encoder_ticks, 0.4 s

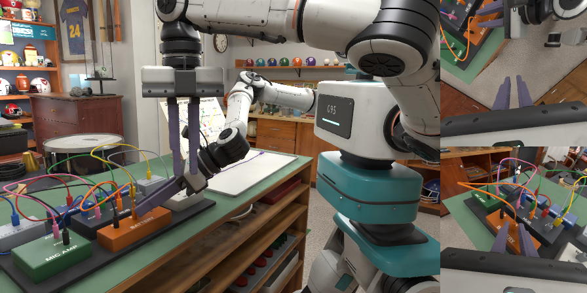R joints 104 -11 -117 76 -128 67 104, 630 102 79, 82 0 -58, 0 -100 0, 24. L joints 126 34 -112 72 -65 102 -47, 521 265 227, -1 7 -100, -99 -16 0, 16. Torso joints 336. Base. Camera 498 752 380, -7 -97 -23, -100 7 1
3228,1926,718,2909,593,2815,3236,24,3478,2437,777,2870,1305,3203,1515,16,336,0,0,2048

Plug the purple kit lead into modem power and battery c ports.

3333,2018,791,3044,692,2839,3165,24,3473,2380,769,2852,1294,3219,1532,16,337,0,0,2048
